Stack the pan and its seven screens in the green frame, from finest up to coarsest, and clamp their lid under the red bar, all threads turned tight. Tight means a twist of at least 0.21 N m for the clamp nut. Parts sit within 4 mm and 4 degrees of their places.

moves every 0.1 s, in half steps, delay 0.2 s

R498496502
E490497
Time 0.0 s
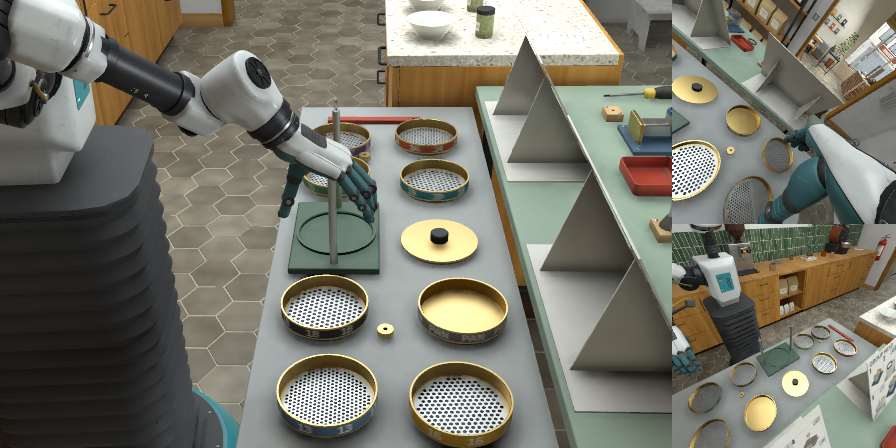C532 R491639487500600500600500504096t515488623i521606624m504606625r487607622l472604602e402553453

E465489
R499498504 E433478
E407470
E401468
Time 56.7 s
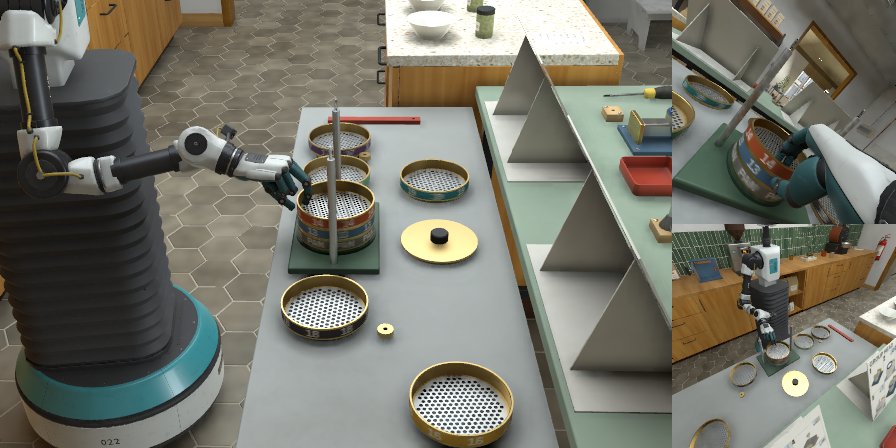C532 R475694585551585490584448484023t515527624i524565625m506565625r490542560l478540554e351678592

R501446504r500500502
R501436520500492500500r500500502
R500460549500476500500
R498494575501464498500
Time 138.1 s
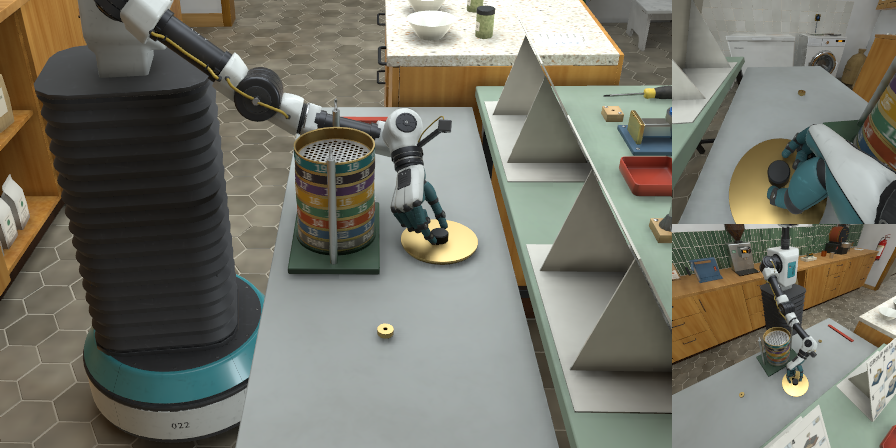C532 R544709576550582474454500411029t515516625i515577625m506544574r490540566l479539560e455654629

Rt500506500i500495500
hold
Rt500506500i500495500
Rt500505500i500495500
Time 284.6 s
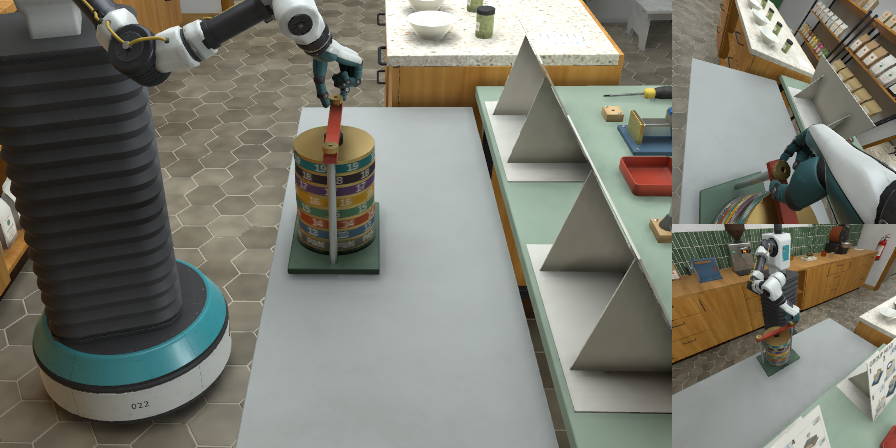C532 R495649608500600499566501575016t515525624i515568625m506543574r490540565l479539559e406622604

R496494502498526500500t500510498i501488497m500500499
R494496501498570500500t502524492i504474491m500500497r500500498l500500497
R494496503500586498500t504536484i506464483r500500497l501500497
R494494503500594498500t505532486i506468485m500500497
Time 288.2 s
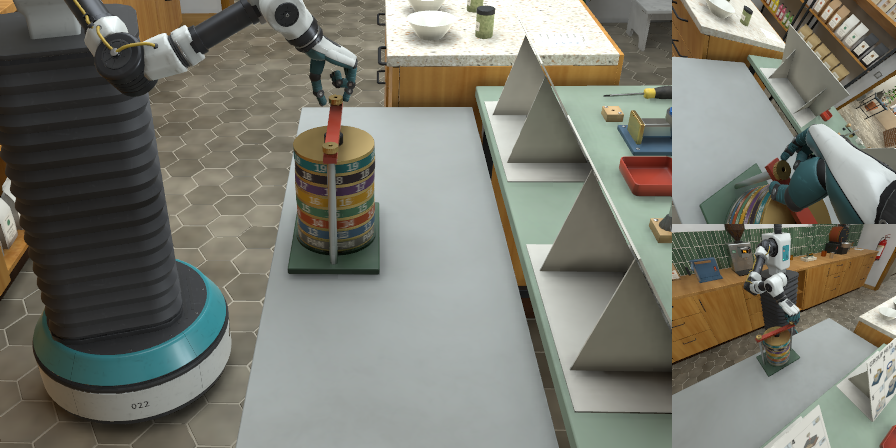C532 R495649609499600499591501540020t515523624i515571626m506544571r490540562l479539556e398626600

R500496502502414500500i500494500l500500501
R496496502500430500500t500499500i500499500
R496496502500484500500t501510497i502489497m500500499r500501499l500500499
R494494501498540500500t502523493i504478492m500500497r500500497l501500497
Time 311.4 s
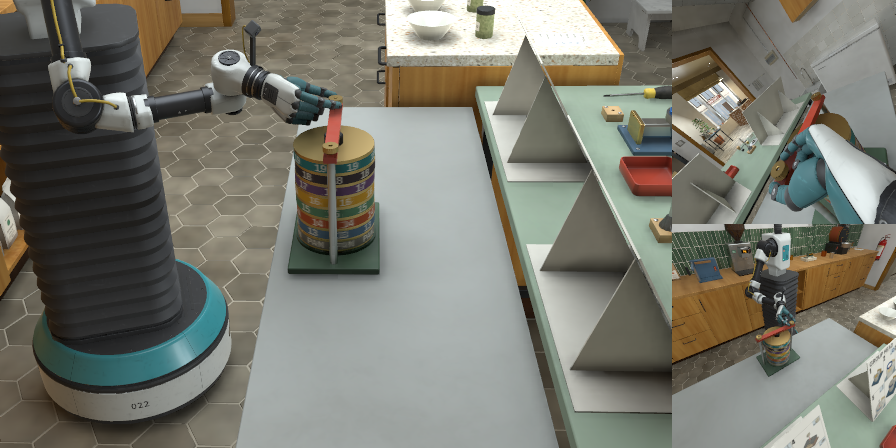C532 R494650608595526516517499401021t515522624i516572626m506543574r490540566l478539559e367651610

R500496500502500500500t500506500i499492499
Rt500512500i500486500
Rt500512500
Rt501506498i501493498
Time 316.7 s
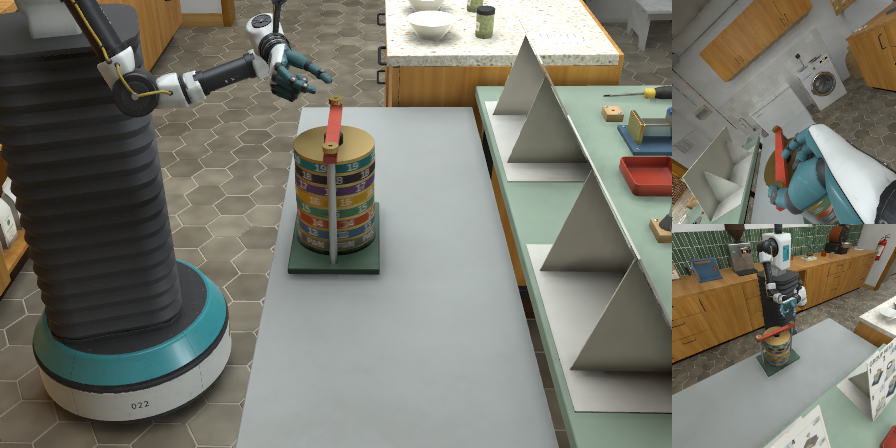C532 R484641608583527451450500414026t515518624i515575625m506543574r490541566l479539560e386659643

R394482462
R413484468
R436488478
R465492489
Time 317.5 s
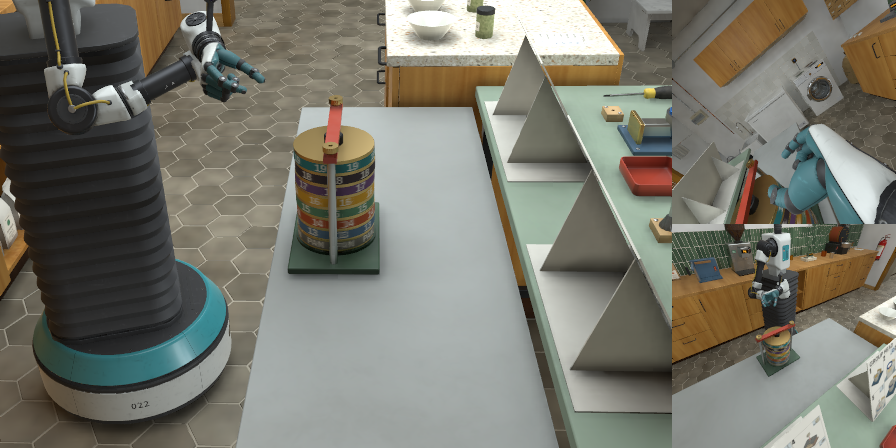C532 R455636597583527452450500414026t515518624i515575625m506543574r490541566l479539560e361657618

hold
R500498502
R502498502
hold
hold
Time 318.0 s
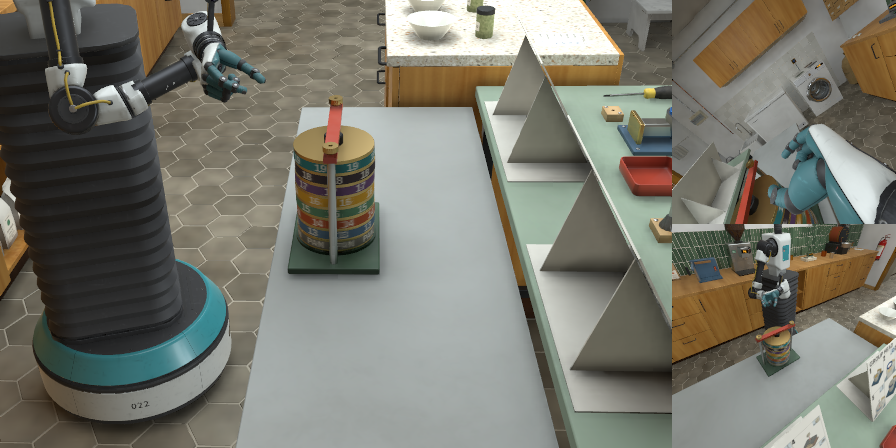C532 R455636597583527451449500414026t515518624i515575625m506543574r490541566l479539560e362657619

hold
hold
hold
hold
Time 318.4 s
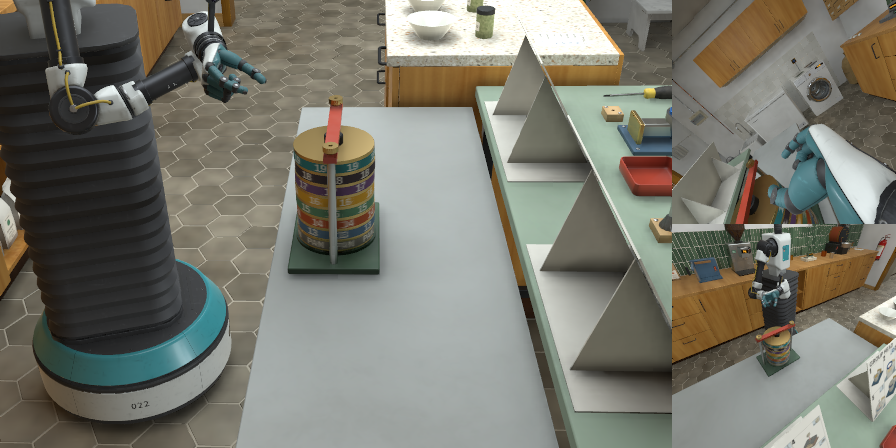C532 R455637597583527451449500414026t515518624i515575625m506543574r490541566l479539560e362657619

hold
hold
hold
hold
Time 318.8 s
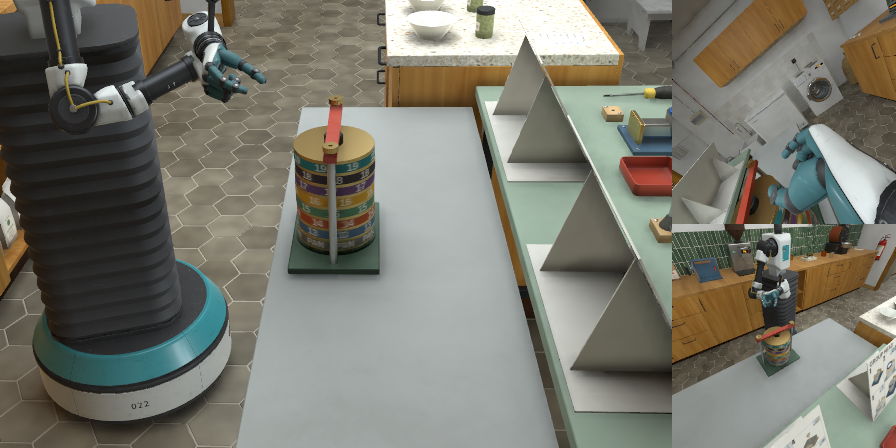C532 R455637597583527451449500414026t515518624i515575625m506543574r490541566l479539560e362657619

done
